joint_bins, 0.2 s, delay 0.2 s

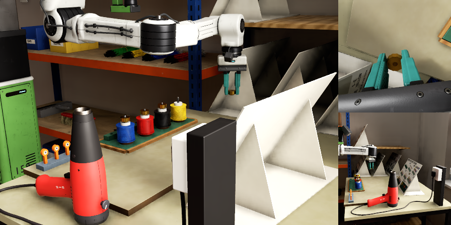R joints 3 86 -90 104 86 -91 -23, 742 362 136, 1 0 -100, -84 -55 -1, 26. Torso joints 362. Base. Camera 1458 -906 484, -59 76 -28, 79 61 -3

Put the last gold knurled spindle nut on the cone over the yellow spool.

135 128 128 149 129 127 69 0 129 128 128 128
